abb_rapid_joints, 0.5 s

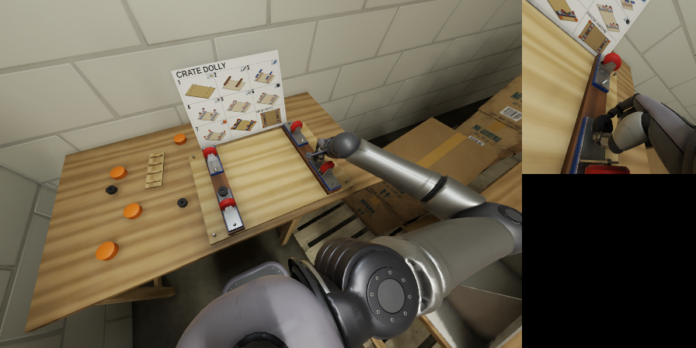R joints 113 103 57 123 -131 -61 58, 412 -387 66, 1 1 -100, 89 -45 0, 15, tips 13 20 104, 13 57 105, 5 38 52, -9 36 47. Torso joints 734. Base. Head -23 57. Camera 114 -30 593, 50 -21 -84, -39 -92 0
MoveAbsJ [112.9,103.1,57.4,123.2,-130.8,-61.4,58.5], vmax, fine, tool0;
g_MoveTo 14.6;
Set_thumb [13.0,20.4,104.3];
Set_index [13.2,57.5,105.4];
Set_middle [5.3,37.8,52.4];
Set_ring [-8.6,36.0,46.7];
Set_torso [733.9];
Set_base [0.0,0.0,0.0];
Set_head [-22.8,57.3];

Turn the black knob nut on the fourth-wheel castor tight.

MoveAbsJ [113.6,88.6,53.6,121.9,-133.2,-85.9,102.9], vmax, fine, tool0;
g_MoveTo 0.1;
Set_thumb [18.6,55.6,88.2];
Set_index [19.1,21.8,86.5];
Set_middle [5.3,37.8,52.3];
Set_ring [-8.6,36.0,46.6];
Set_base [-0.1,0.1,0.0];
